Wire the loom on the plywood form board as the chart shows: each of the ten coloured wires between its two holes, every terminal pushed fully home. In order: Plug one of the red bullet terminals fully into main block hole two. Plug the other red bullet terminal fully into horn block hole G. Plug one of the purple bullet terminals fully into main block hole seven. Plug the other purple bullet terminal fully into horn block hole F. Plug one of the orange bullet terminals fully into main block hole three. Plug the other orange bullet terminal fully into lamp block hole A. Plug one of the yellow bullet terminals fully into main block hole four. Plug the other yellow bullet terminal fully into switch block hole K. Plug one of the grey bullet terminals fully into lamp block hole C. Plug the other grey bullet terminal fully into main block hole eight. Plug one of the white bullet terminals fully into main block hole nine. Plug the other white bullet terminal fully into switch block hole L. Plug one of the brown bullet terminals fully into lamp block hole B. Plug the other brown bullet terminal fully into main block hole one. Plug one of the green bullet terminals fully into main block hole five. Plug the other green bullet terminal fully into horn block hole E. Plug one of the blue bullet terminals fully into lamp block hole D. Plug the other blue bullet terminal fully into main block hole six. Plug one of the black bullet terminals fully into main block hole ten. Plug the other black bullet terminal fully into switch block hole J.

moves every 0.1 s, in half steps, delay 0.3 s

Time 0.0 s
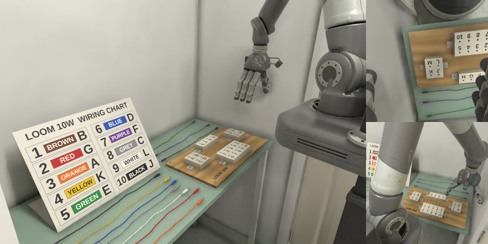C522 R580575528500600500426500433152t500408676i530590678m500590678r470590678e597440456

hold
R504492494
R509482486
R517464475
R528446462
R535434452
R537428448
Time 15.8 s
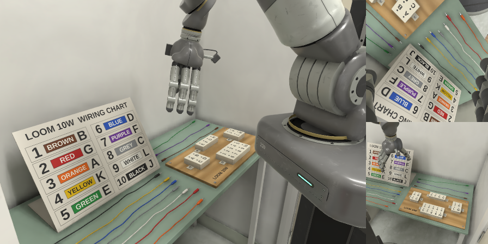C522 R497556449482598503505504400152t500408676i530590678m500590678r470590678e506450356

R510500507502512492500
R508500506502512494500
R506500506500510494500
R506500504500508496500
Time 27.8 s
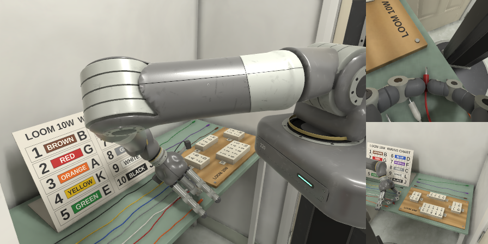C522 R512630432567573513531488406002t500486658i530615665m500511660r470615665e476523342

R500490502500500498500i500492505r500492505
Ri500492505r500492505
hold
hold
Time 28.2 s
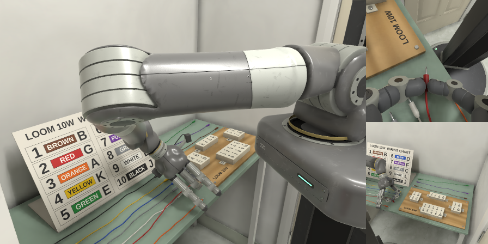C522 R512625432567573513531488406002t500486658i530606671m500511660r470606671e476520341

R510472507497508514500i500498501m500493496r500498501
R519444515493516526500t500505497
R534432528492520532500t500506497m500491495
R548432539494520532500t500505497i500499500m500492496r500499500
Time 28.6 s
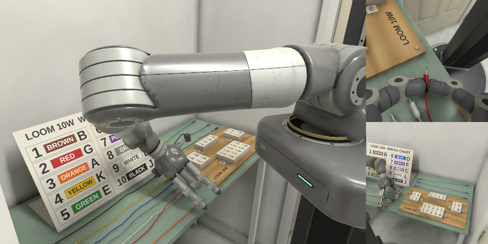C522 R512623433565575511530489405002t500486658i530601674m500511660r470600674e476517343

R555436545496520532500i500499500m500493496r500499500
R559442549496520530500i500498501r500498500
R563446554496520530500i500497501r500497501e520426601
R563450556498518530500r500496501e530428606
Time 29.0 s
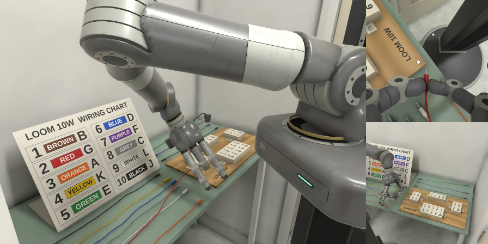C522 R521609440545589499518489402002t500486658i530599675m500511660r470599675e477496358

R565454556500518532500e540432610
R567458556500518532500i500498500
R567460560502518530500
R567462562502520530500
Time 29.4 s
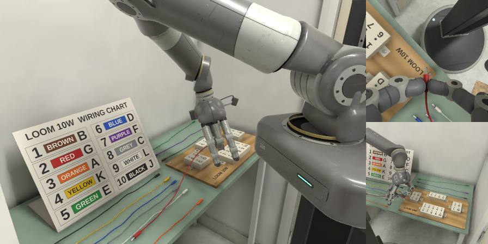C522 R535598452522597492506490401002t500486658i530596676m500511660r470595676e483479382

R567466562504520530500
R566470564504518532500
R564474566506518530500e582482601
R562478568506518530500e581496595
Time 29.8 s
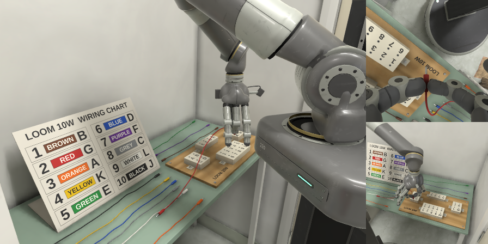C522 R549590466498600492494492401002t500486658i530594676m500511660r470594676e498468407

R554490567506516528500m500492496
R550500569508516529500i500501500r500501500
R530524564508518529500t500507496m500490494
R503552556510518531500t500508495m500488493
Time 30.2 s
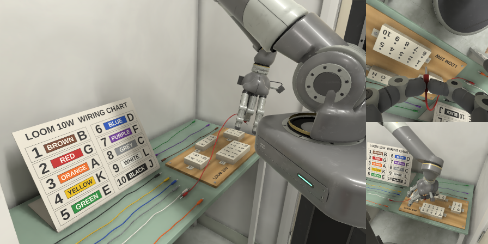C522 R561586481474597497482492402002t500486658i530594676m500511660r470594676e517465428

R470570536512518531500t500509495m500486492
R449574513512518529500t500510494m500485491
R438572492512518529500m500484490
R435566484514518529500
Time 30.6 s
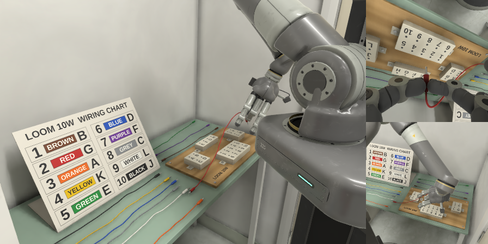C522 R562595493453588508471493404001t500486658i530595676m500511660r470595676e533470444

R443558483514518529500t500511493m500483490e530538534
R451548483514518529500
R469530486511512521500
R486512491
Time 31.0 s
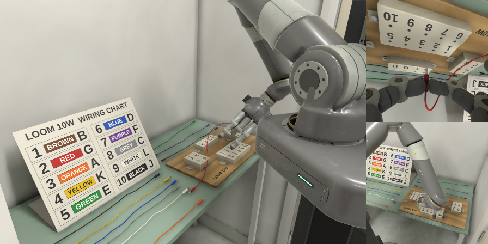C522 R549609492438575523460495408001t500486658i530595676m500510660r470595676e540477451

Ri500499501m500484490r500499500
Rt500508495m500489494r500498501
Rt500506496m500492496
R500500498500502500500
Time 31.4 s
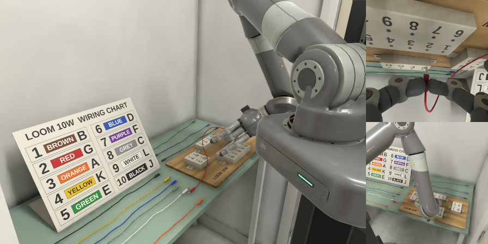C522 R545612491432567530456496411001t500486658i530595676m500510660r470595676e544481454

Rr500501500
R500500500500500500500t500506497r500501500
hold
hold
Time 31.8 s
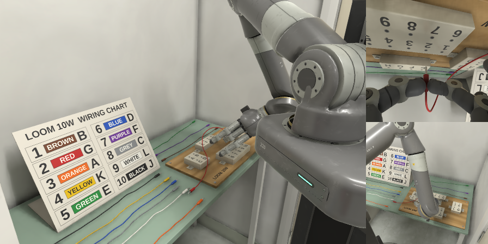C522 R545612490433567531455496411001t500486658i530594677m500511660r470594677e544481454

hold
hold
R500502500
R500512500
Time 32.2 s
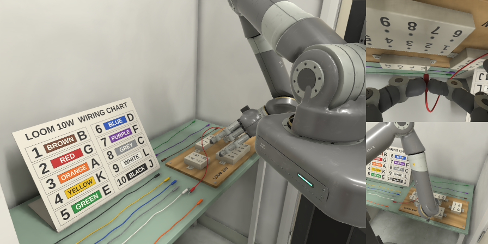C522 R545612490433567531455496411001t500486658i530594677m500511661r470595677e544481454

R500522498500500502500
R500528498
R500528500
R500520500
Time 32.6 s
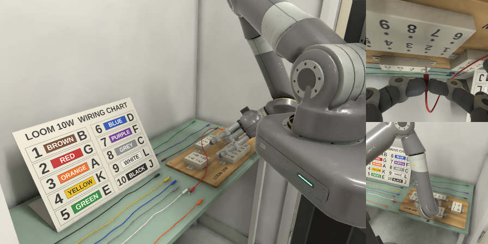C522 R545615490432567531455495411001t500486658i530594677m500511661r470595677e545483456

R500512500
R500508500
R500506498
R500504498
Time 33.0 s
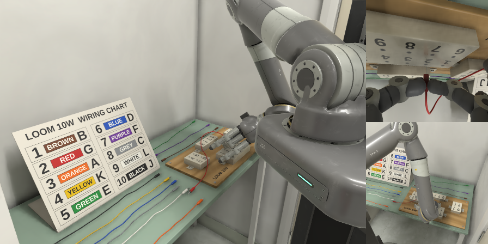C522 R545620490432567530455495411001t500486658i530594677m500511661r470595677e545487458

R500504500
hold
hold
Rt500506496m500490494
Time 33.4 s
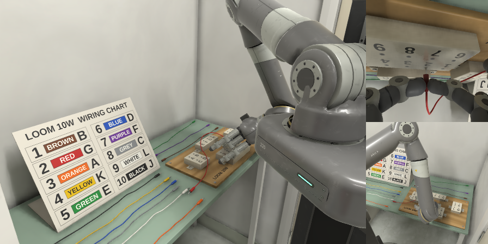C522 R545621490432567531455495411001t500486658i530594677m500511661r470595677e545488458

Rt500508495m500488493
Rt500510493i500502499m500484490r500502499
R500502500t500517489i500505498m500475482r500504498
R500504500t500523483i500504498m500465471
R500506500t500523482i500501499m500465470r500501499
R498508500t500524482m500464470r500498500
R498508500i500498501r500498501
R498508498i500498501r500498501
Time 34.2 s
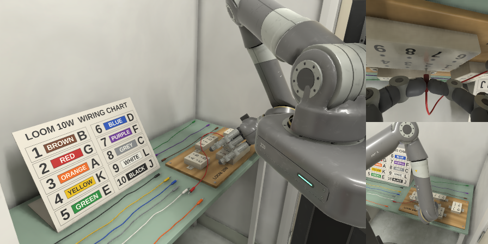C522 R545621491432567531455495411001t500486658i530598675m500511661r470598675e546489458

R498506498
R498508498
R496510500
R496510500
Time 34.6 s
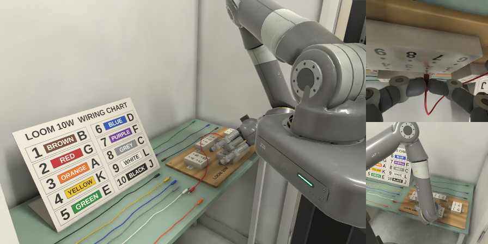C522 R545622491432567531455495411001t500486659i530596676m500511661r470595676e546489459

R498512498498500500500
R498514498
R496514500
R496516498
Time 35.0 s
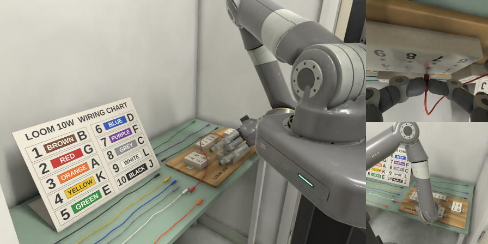C522 R545622491432566531455496411001t500486658i530595676m500511661r470595676e546490459

R496518498
hold
hold
R498508500
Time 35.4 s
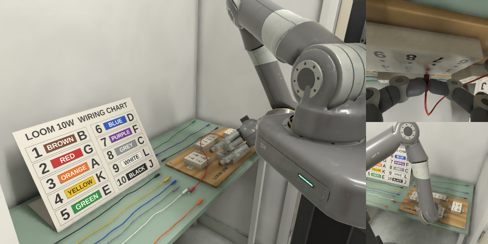C522 R545623491432566531455495411001t500486658i530595676m500511661r470595676e546491459

hold
hold
R498504500t500513492m500479487
R500502498t500499500m500499500
Rt500498500m500501500
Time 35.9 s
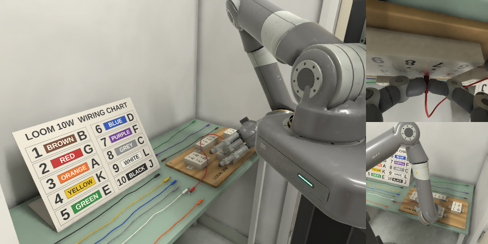C522 R545624491432567531455495411001t500486659i530595676m500511661r470595676e546491459

R500498500t500497500m500503500
R498478500t500496500m500505500
R498458498500502498500t500495500i500510495m500507500r500510495
R498452498494512492500i500519489m500505500r500519489
R498452498489522483500t500498499i500520488r500520488
R496450496485526479500i500518488r500519487
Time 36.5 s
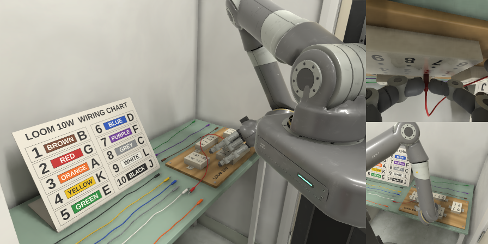C522 R545621490432567531455495411007t500483659i530595676m500514661r470595676e545487457

R494450494483528479500i500512491m500500499r500513491
R494450494483528481500i500508493r500509493
R492452494483528481500i500505496
R491454489481528483500
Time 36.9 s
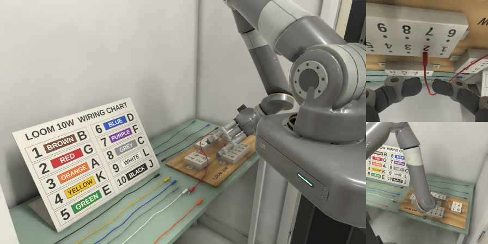C522 R545610490446577534440494420014t500481658i530618663m500517661r470618662e533471444

R489454485479528483500e465446416
R487456483477528485500e471452418
R483460479477528485500
R479466475477526487500
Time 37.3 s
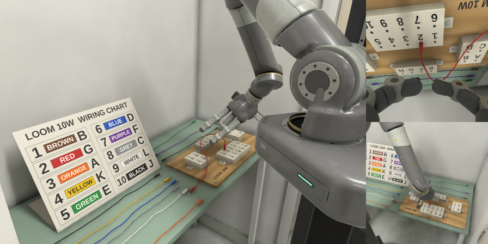C522 R544600487464587533424493435013t500481658i530625657m500517660r470624657e524457426

R476472469477526489500
R474482464477528489500
R472492462477528489500
R472504462475526491500
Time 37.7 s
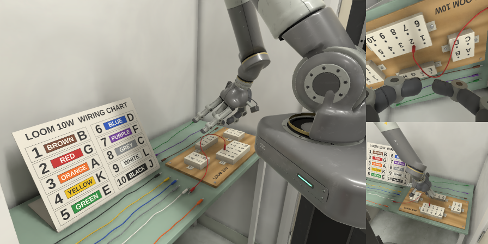C522 R540592482479595523412492454013t500481658i530625657m500517660r470624657e521449411

R474512462472526494500
R474516464474528497500
R474520462474528497500
R474524462474526499500
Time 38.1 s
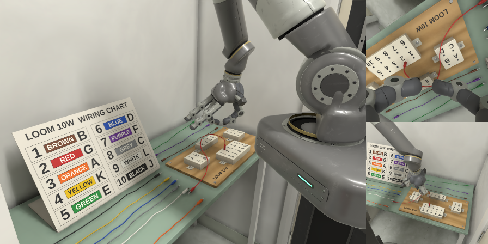C522 R534591473489599509404492474013t500481658i530625657m500517660r470624657e513452405

R476526467474526501500
R478528469474528503500
R480528469474528504500
R480530469474526504500
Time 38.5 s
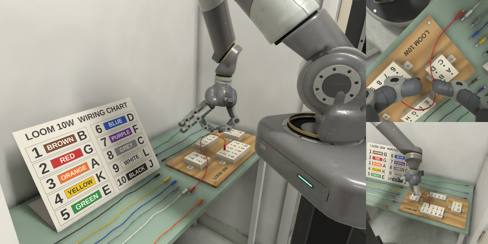C522 R529596465491599492400491496013t500481658i530625657m500517660r470624657e507457407

R480532469476526507500
R480532471475526509500
R482532471475526511500
R482534473477526511500
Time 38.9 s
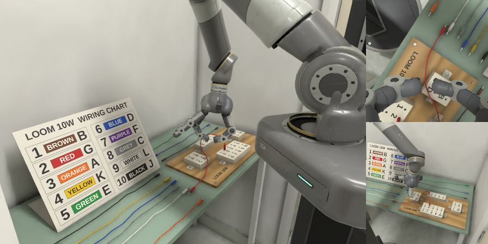C522 R524602457486596475402491519013t500481658i530625657m500517660r470624657e507463415

R482536473477526511500
R482536471477526513500
R484536473479526515500
R483536475481526517500
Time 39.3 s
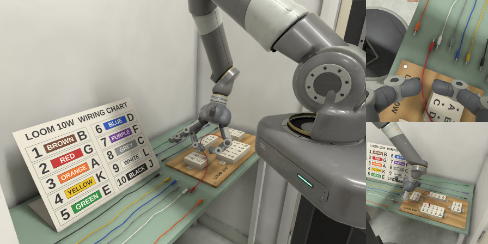C522 R520609451473589462409490540013t500481658i530625657m500517660r470624657e510470426

R483538475481526517500
R485538477485522513500
R489534481491514510500
R495520490496506506500
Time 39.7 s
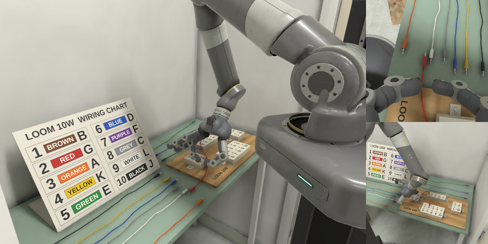C522 R515617445456578456420488559013t500481658i530625657m500517660r470624657e516479439

hold
R500500500
hold
R500500498
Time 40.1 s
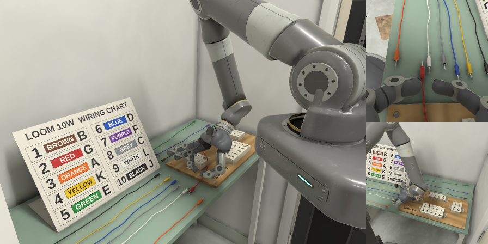C522 R513623441448572455426488566013t500481658i530625657m500517660r470624657e518484444

R496506494
R491516489
R483528481
R479536477
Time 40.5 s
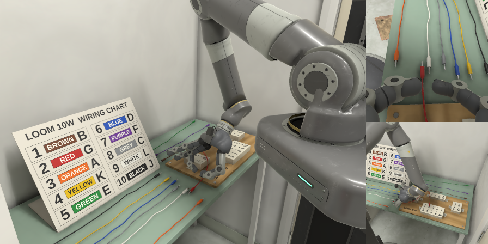C522 R513623441448572455426488566013t500481658i530625657m500517660r470624657e518484443

R483536479500498498500
R489530485
R494522492
R498516498
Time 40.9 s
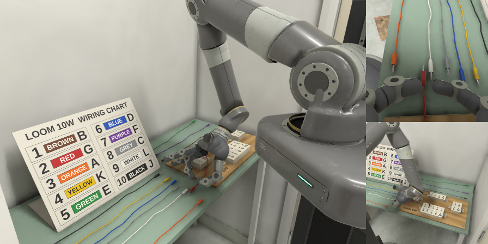C522 R509630437448572455426488566013t500481658i530625657m500517660r470624657e515489444

R500510500
R500506500
hold
hold
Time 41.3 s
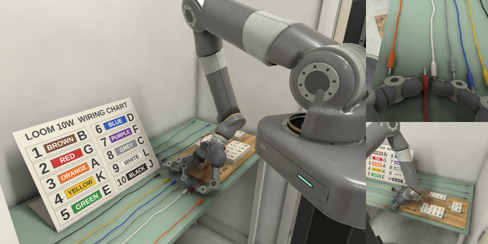C522 R508634435449573454425489565013t500481657i530625657m500517660r470624657e514493444

Rt500503501m500496500
Rt500504501
Rm500495500
Rt500503501m500495500
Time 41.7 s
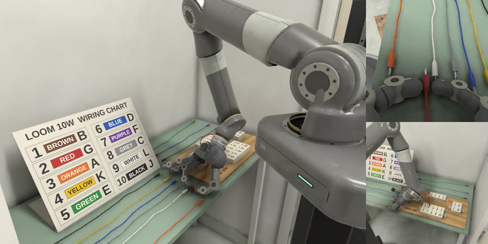C522 R508634435449573454425489565013t500481657i530625657m500517660r470625657e514493444

Rt500503501m500495500
Rt500503501m500495500
Rt500499500m500498499
Rt500502498i500497502m500493495r500495504
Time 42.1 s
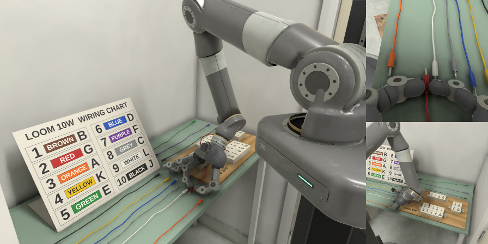C522 R508634435449573454425489565003t500485657i530625657m500512660r470625657e514493444

Rt500506496i500493506m500488492r500493506
Rt500507496i500493506m500487492r500493506
R500502502t500509496i500492506m500487492r500492506
R500500502500500500500i500492506r500492506
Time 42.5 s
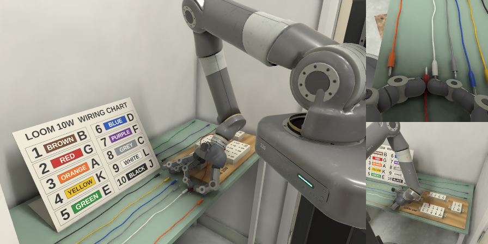C522 R508634435449573454425488565002t500485657i530623659m500510660r470624658e514493444

R500496500i500492506r500492506
R500488498i500492505m500486492r500492506
R500478498i500492505r500492506
R502470498t500507496i500493504m500488493r500492505
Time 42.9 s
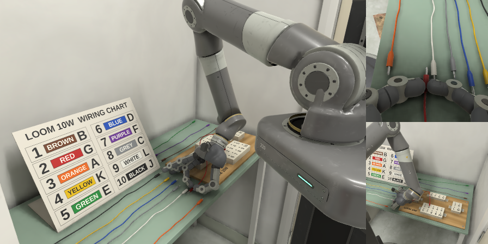C522 R508634436448573455425487565002t500485657i530613666m500510660r470620661e514492444

R500468498t500504497i500492505m500492495r500492505
R500472498t500503498i500493504m500494496r500492505
R500480498r500492505
Ri500498501r500492505
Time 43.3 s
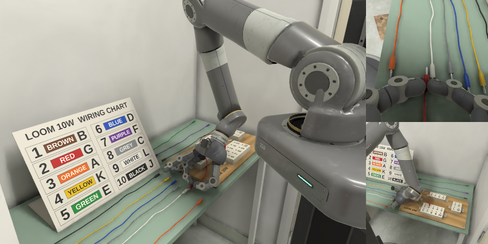C522 R508629435449573455425488565001t500486658i530605672m500510660r470610668e515487442

R500498500i500499500r500491504
hold
Ri500499500r500495502
R500496504500500498500t500504498i500497501m500493496
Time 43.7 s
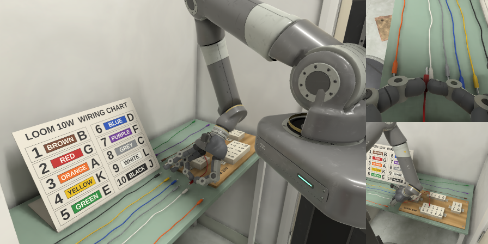C522 R508626435449573455425488565002t500485658i530599675m500510660r470601673e515484441

R503480516509494490500
R506464528519488483500t500505498i500497501m500492496
R510462539523484479500t500506497m500491495e460450432
R513468549523484479500t500507496m500489494
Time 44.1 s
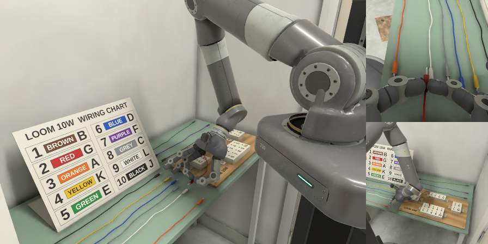C522 R509625436450574455425489565002t500485658i530596676m500510660r470595676e514481439

R513476557525484479500m500488493
R513480557527484480500t500508495m500486492
R513480555527484482500t500510494m500484490
R515482557527484482500m500483489
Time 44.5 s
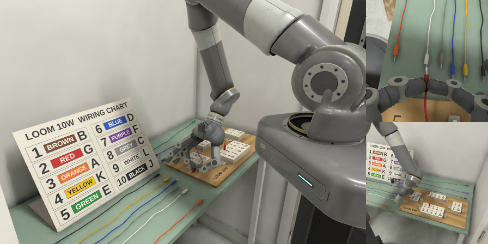C522 R511618446466587465417490554001t500486658i530594676m500510660r470595676e507472425

R517484559527484482500
R515486559529484484500m500485490
R515486559529484486500m500483489
R515488559529484486500
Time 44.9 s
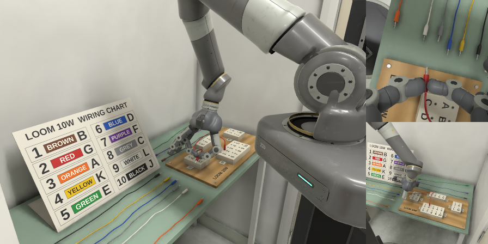C522 R515614459482596480410492542001t500486658i530594676m500510660r470595676e501470415

R515490559531484488500
R515490559531482488500
R517490559531482488500
R517492559533484490500
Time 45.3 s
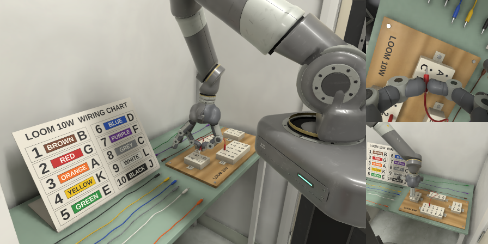C522 R518611472493600500405494529001t500486658i530594676m500510660r470595676e497470409

R515494559533484492500
R515496559532482494500e494510500
R517498557532482496500e488520501
R517498555532484496500e476536499
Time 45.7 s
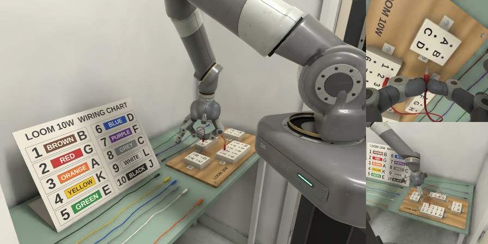C522 R521609486499598522401496515001t500486658i530594676m500510660r470595676e495471407

R517500555530484496500e464556496
R515502555530484498500e456576493
R515506557532484500500
R517508559534482500500
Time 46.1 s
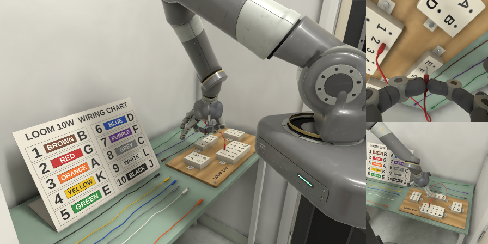C522 R524608499498590544400497501001t500486658i530594676m500510660r470595676e491479407

R515516553534480500500
R511528545534482502500
R508524529526486501500
hold
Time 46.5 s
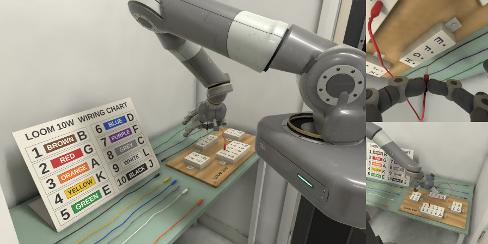C522 R527609512492578562401499488001t500486658i530594676m500510660r470595676e483499408

Rm500485491
Rt500508495m500488493r500499501
Rt500505497i500499501m500492496
Ri500499500
